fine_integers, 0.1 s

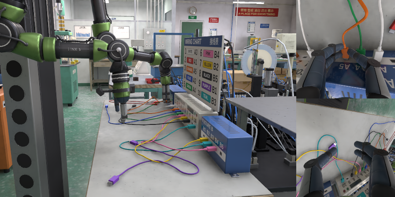R 279 -99 124, -13 48 -87, -36 79 49, 42, tips 0 -30 145, 12 29 147, -12 29 146. L 412 443 58, 8 -17 -98, -5 98 -18, 8, tips 0 12 143, 12 -13 146, -12 -14 146. Base. Camera 497 -982 383, -13 97 -22, 99 13 0
27900,-9856,12390,6009,-29478,-8057,4209,0,-3002,14539,1151,2916,14658,-1152,2918,14642,41244,44295,5787,-924,30569,-2722,822,0,1205,14304,1151,-1267,14573,-1152,-1387,14616,0,0,0

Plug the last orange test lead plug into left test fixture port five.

27917,-9825,12391,6005,-29474,-8050,4237,0,-3047,14528,1151,2927,14652,-1151,2929,14636,42040,44585,5790,-1273,30452,-2701,0,0,-1212,12917,1151,809,13586,-1152,854,13588,3,2,-1
